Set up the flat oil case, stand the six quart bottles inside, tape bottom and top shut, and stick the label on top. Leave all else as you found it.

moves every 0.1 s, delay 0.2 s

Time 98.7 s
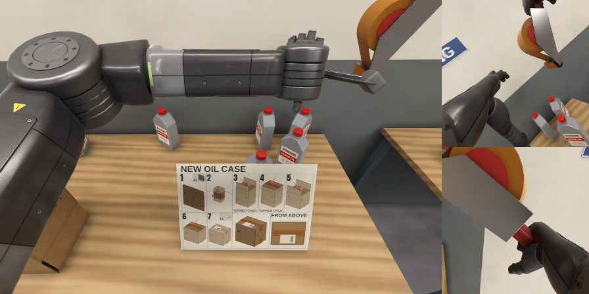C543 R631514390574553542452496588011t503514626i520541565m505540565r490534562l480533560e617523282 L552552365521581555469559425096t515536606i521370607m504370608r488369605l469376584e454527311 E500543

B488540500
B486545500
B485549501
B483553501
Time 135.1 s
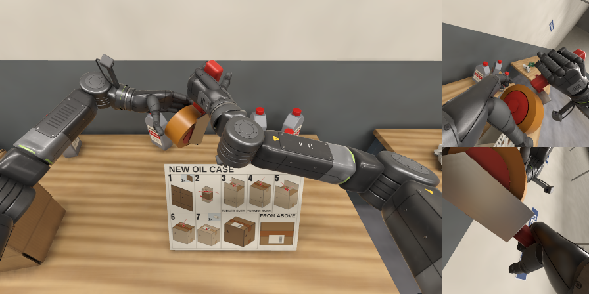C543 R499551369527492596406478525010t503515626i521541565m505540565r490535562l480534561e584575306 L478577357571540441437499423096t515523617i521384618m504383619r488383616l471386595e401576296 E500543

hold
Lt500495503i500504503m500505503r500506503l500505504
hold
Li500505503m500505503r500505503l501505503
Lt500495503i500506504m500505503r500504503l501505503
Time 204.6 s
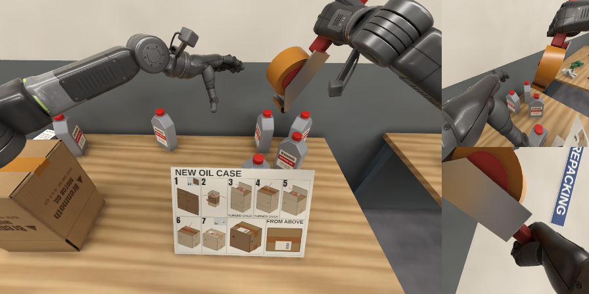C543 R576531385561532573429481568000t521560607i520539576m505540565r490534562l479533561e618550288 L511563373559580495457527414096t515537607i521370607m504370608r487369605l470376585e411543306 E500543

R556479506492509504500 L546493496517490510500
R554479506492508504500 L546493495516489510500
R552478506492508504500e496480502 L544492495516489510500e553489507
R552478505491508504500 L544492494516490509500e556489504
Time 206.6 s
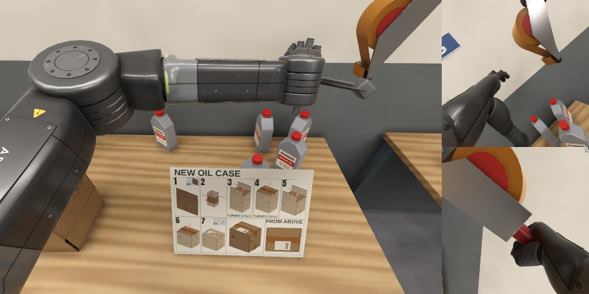C543 R631513391573554541452497588000t521560607i520539576m505540565r490534562l479533561e613532290 L555558371522581555470559425096t515537607i521370607m504370608r487369605l470376585e458530311 E500543

L498499498
R498497498500500502500
hold
hold
B500502500
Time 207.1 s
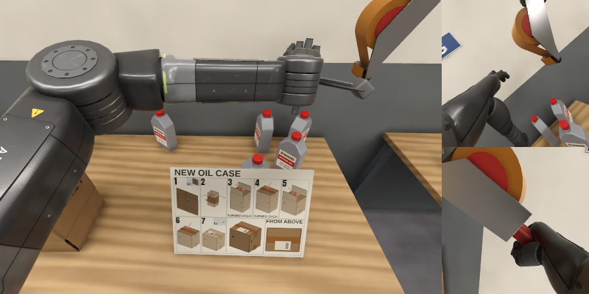C543 R630513391573555541452497588000t521560607i520539576m505540565r490534562l479533561e613531290 L554558371522581555470559425096t515537607i521370607m504370608r487369605l470376585e457530311 E500543

B498507500
B497513500
B495519500
B494524500
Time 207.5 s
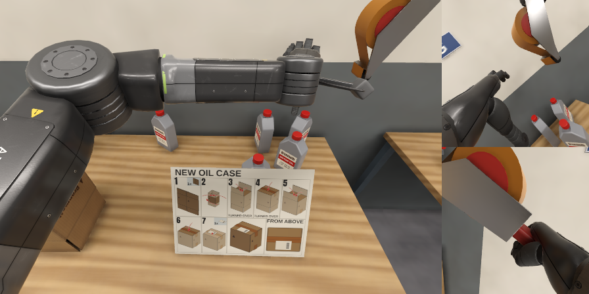C543 R629514391573555541452497588000t521560607i520539576m505540565r490534562l479533561e612531290 L554558371521581555470559425096t515537607i521370607m504370608r487369605l470376585e456530311 E500543

B493530499
B492536499
B491541499
B489545500
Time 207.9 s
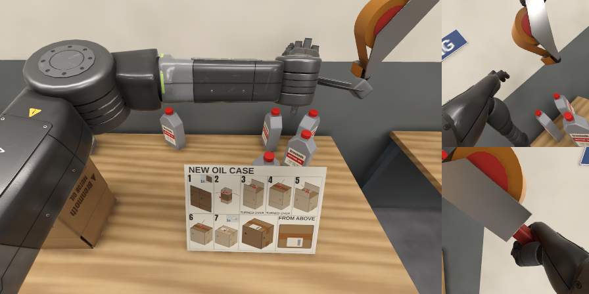C543 R629513391573555541452497588000t521560607i520539576m505540565r490534562l479533561e614531290 L553558371522581555470559425096t515537607i521370607m504370608r487369605l470376585e457530312 E500543

B488549500
B487554500
B487558499
B485562499
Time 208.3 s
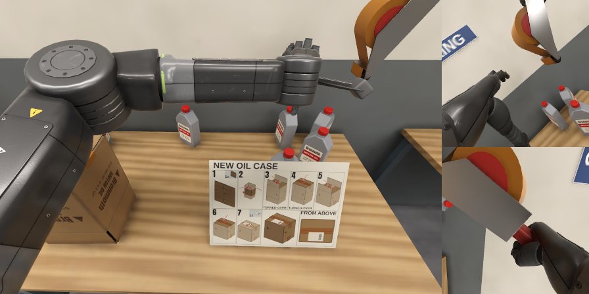C543 R629513391573555541452497588000t521560607i520539576m505540565r490534562l479533561e615531290 L554558371522581555470559425096t515537607i521370607m504370608r487369605l470376585e459530312 E500543

B485565499
B484568499
B484570499
B483572499
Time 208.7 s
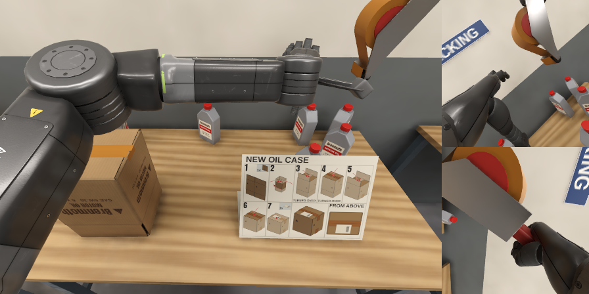C543 R629513391573555541452497588000t521560607i520539576m505540565r490534562l479533561e615531291 L554558371522581555470559425096t515537607i521370607m504370608r487369605l470376585e460530312 E500543

B483573499
B482575499
B482575499
B482575500
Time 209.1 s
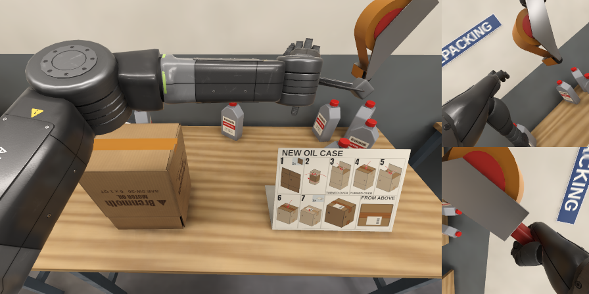C543 R629513391573555541452497588000t521560607i520539576m505539565r490533562l478533561e616531291 L554558371522581555470559425096t515537607i521370607m504370608r487369605l470376585e460530312 E500543

B482574499
B483573499
B483572499
R499498498 B484569500
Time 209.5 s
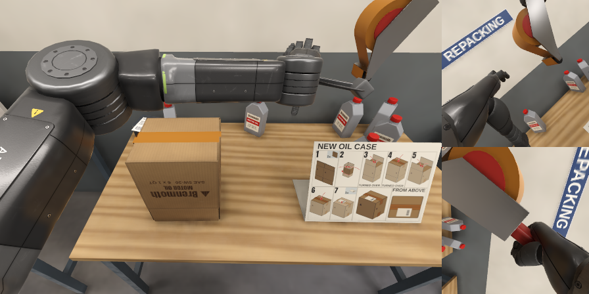C543 R630513391573555541452497588000t521560607i520539576m505539565r490533562l478533561e617531291 L554558371522581555470559425096t515537607i521370607m504370608r487369605l470376585e461530312 E500543

B484567499
B485565499
B485562499
B486558500
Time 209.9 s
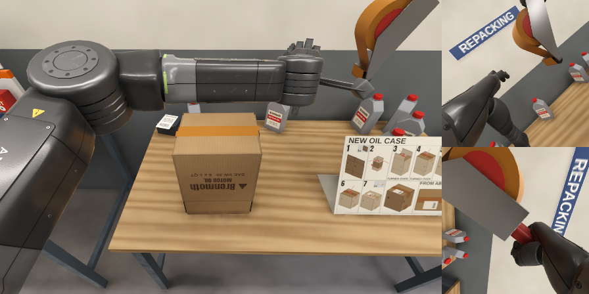C543 R630513391573555541452497588000t521560607i520539576m505539565r490533562l478533561e616531291 L554558371522581555470559425096t515537607i521370607m504370608r487369605l470376585e461530312 E500543

B488554499
B489550499
B489545499
B490540500
